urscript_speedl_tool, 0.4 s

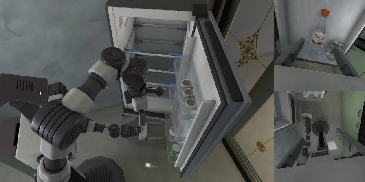R -20 634 387, 0 100 0, 27 0 -96, 104. L 107 1130 533, 100 0 -2, -2 -1 -100, 92. Camera 2048, -3 79 61, 100 4 0

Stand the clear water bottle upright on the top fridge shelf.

speedl(in_tool([0.001, 0.001, 0.000, 0.00, 0.00, 0.00]), a=5) # right
rq_move(0) # right
speedl(in_tool([0.007, 0.000, 0.156, 0.00, 0.02, 0.01]), a=5) # left
rq_move(29) # left
